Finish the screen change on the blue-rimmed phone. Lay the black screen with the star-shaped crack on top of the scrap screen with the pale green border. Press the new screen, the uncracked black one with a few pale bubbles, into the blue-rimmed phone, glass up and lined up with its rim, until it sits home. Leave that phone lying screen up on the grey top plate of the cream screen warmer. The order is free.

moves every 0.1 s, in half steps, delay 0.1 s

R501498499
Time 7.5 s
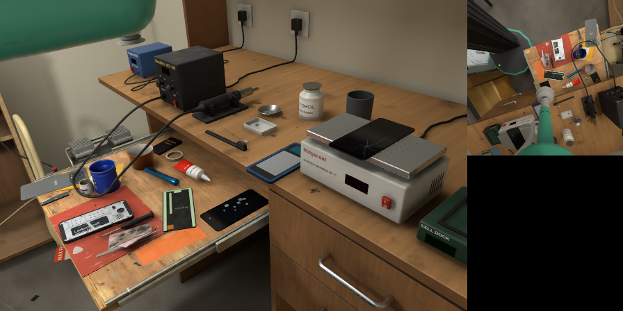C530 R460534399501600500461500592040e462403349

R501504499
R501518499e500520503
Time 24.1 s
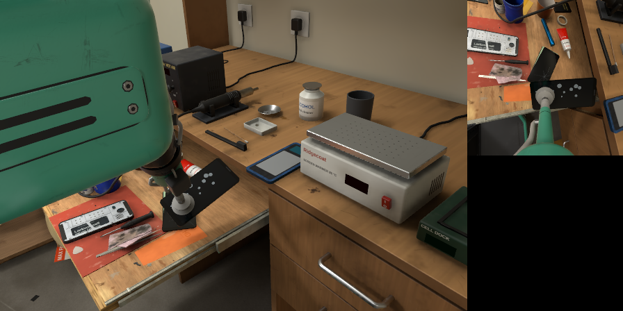C530 R472607393504583555578463551000e471472367

R581432521517504482500
R593448538491504484500
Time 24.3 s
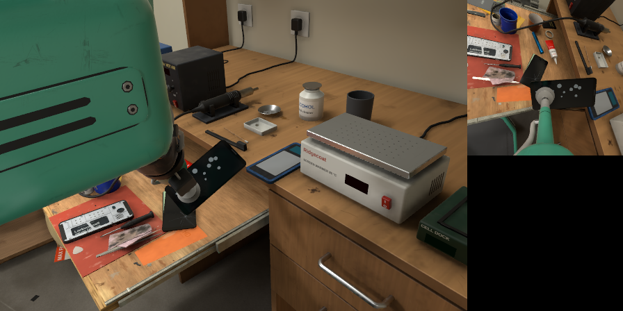C530 R476601392507577564577455546000e474471365

R594466542469504490500
R583482541455502498500
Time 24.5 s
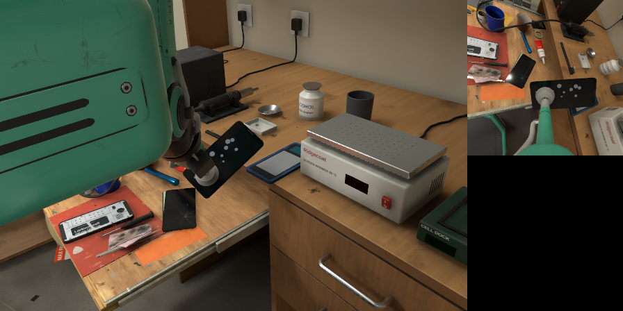C530 R488594397513579560574452547000e483459363

R570490539447500504500
R558498534446500508500
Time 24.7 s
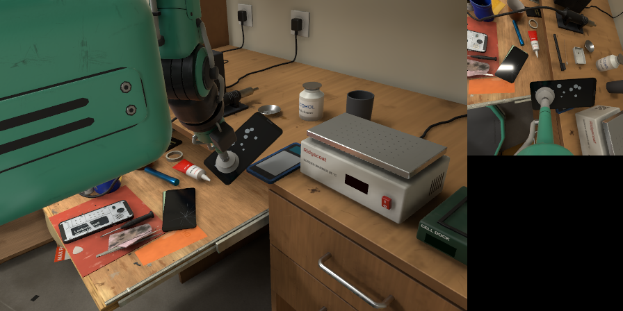C530 R497592401513588546574460554000e486453363

R549504531445500514500
R538510525448498517500
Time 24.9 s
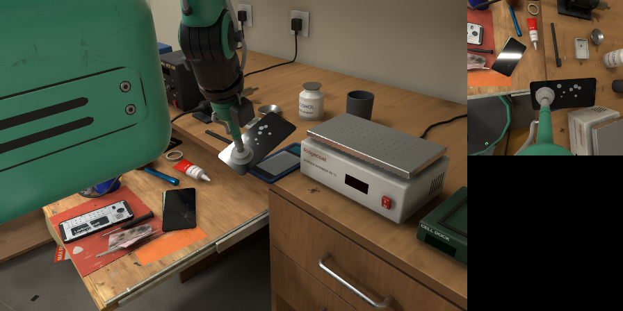C530 R501592404511594533575470559000e487452363

R532512517457498515500
R521512505468500510500
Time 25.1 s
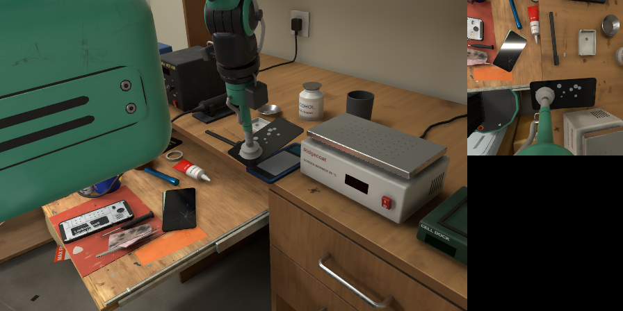C530 R506593407504599511576490564000e491457367

R508506500484500506500
hold
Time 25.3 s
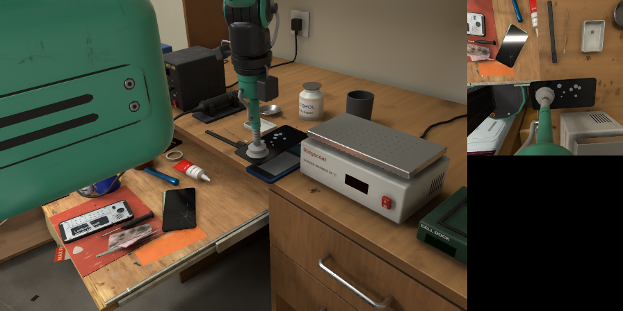C530 R508594408500600501576499565000e492460368

R501500499500500500500
hold
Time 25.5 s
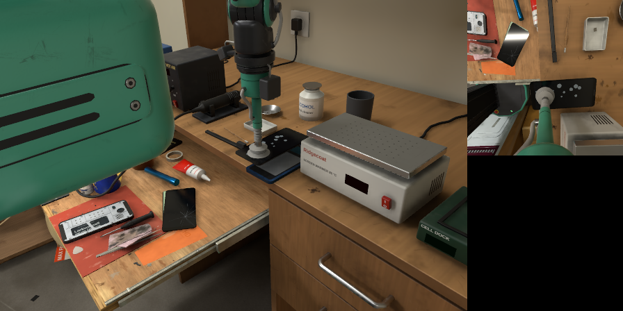C530 R508594408500600500576500565000e492460368

hold
hold
